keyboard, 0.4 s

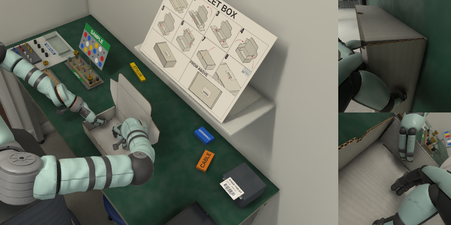R -119 1193 853, 0 100 0, -54 0 84, 54, tips 13 7 105, 17 73 105, 3 74 106. L -207 1188 956, 54 72 44, -63 0 77, 4, tips 14 -32 102, 19 -48 104, 3 -49 104. Base. Camera 1216, 5 76 65, 100 -6 0

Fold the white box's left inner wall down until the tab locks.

R> a23 r57 w48 k1 q2 l1 x13 thumb 0 4 0 index 0 -6 0 middle 0 -6 -1 L> r1 x4 thumb 0 7 4 index 1 -6 3 middle -1 -5 3
